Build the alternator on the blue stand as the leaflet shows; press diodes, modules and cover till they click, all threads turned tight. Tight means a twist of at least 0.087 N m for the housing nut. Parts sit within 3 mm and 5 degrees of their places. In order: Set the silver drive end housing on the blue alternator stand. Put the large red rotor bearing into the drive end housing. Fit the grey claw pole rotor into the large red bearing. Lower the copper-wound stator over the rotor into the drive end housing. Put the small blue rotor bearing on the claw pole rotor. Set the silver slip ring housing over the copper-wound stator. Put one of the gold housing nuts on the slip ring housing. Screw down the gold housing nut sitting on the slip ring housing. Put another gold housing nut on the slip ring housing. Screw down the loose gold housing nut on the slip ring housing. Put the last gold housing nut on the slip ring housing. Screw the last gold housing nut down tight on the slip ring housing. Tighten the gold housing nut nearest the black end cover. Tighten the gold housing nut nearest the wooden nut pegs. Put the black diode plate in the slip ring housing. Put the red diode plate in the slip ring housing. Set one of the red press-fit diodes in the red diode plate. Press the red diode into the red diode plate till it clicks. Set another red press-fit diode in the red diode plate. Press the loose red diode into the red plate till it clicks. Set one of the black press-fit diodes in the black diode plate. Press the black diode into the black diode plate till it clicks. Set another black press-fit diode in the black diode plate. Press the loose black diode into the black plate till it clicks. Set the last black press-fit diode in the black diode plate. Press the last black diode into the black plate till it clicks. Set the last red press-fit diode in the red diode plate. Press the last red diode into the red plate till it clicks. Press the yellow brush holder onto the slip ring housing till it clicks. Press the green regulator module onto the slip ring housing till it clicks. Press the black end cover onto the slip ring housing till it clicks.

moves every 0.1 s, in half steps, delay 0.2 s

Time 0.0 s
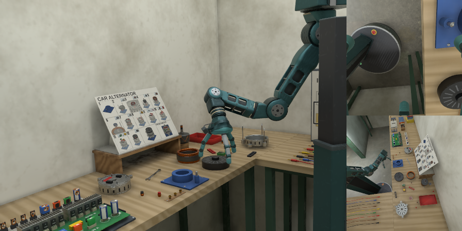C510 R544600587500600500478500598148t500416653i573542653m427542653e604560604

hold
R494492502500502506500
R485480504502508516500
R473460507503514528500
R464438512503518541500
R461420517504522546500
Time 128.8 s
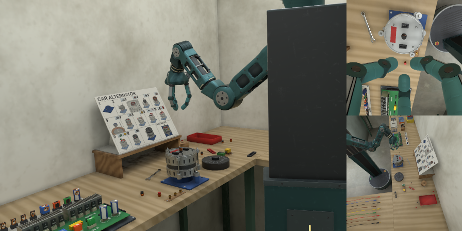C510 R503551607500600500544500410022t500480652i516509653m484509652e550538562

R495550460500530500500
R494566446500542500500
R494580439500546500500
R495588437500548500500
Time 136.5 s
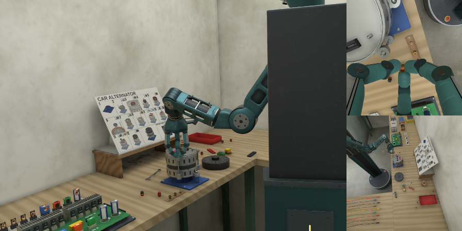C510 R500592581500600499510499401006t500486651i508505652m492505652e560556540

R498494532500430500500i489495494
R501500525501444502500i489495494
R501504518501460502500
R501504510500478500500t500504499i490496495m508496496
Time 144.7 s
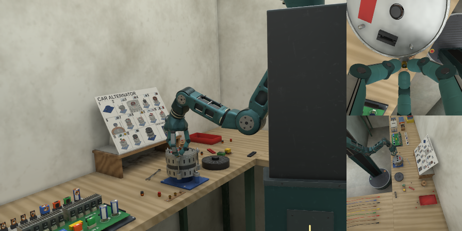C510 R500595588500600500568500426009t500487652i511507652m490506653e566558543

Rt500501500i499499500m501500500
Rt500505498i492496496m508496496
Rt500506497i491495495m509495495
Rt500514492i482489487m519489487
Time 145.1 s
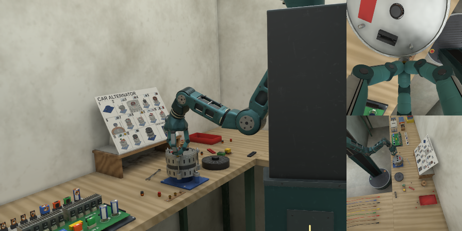C510 R500595588500600500568500426000t500492650i507504651m494503651e566558543

R500502500t500499501i500500501m501500500
R500514500t500499501i499500500
R502524501499508498500
R502520499499548498500t500499501i502501501m497502501
R502520499499592498500t500501499i498499499m502499499
R500520500499612498500t500504498i495497498m505497498
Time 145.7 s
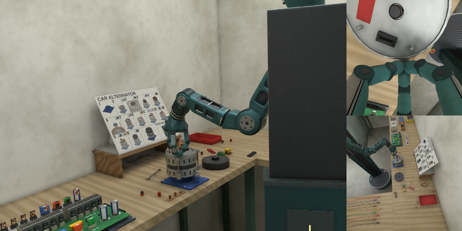C510 R500597588500600500563500422001t500490651i507504651m493504651e565557543

R498516501499616498500
R500512500499618498500t500504499
R502510501499604498500
R501500502499522498500
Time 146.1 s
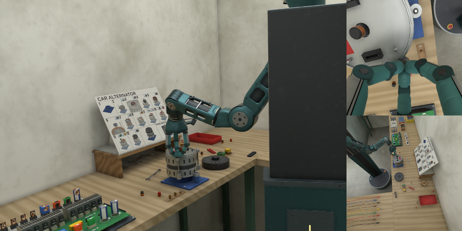C510 R500597588499600500486500401002t500490651i508505651m493504651e555551544

R501492502499434496500
R502492501499392498500t500503498i495497497m505497497
R504494501500384500500t500503498i493496496m506497496
R504498501501384502500t500498502i502501501m496502502
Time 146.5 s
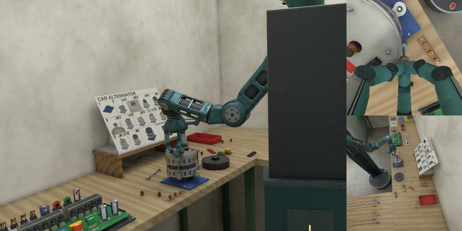C510 R500596588501600499489499401000t500492651i507504651m495503651e558553544

R501502502501392502500t500498502
R499512502501432502500
R498520501501482502500
R501520498500544500500
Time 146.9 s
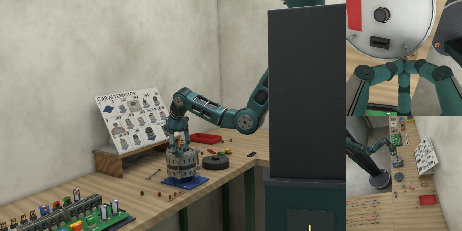C510 R500596589501600500564500423003t500490652i508505652m492505652e566558543

R501516498499592498500m501499500
R502512499499614498500i497498499m502499499
R504512501499620498500
R506510500499622498500i493496497
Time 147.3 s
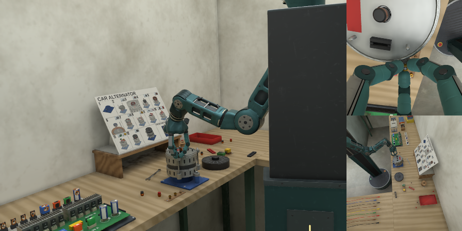C510 R499598588499600500530500405008t500490652i513508654m490506653e560555543

R508506500499604496500
R510496497499524496500i492495497
R509488495499436496500t500499501i491495496
R508488498499394498500i491495496
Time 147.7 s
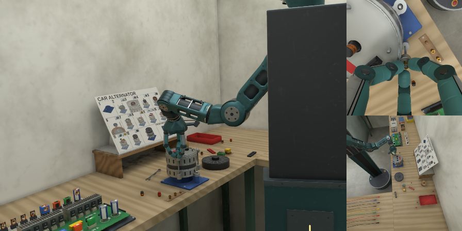C510 R499597589499600500458499409007t500490652i513507654m491505652e552549545

R504492501500386500500i493496496
R502500501501384502500i499500499
R501504502501392502500i502501501
R501512502502434501500i503502501
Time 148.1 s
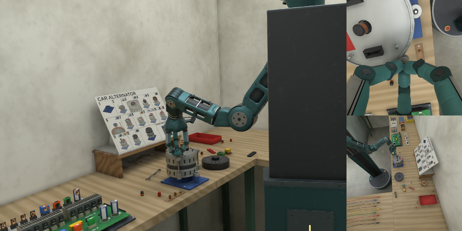C510 R500595588501600499533499406002t500489653i506503651m491505652e563557543

R500520500500484500500
R501520498498544499500i502501501
R501520498498592499500i502501502
R499520498499614498500i503502503
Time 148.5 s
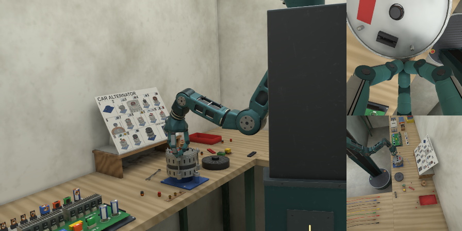C510 R500597589500600500563500422003t500490653i507504650m491505652e565557543

R498518499499620498500t500501499
R498516499499620498500i504502504
R498514499499604498500
R498502501501522498500i505503505
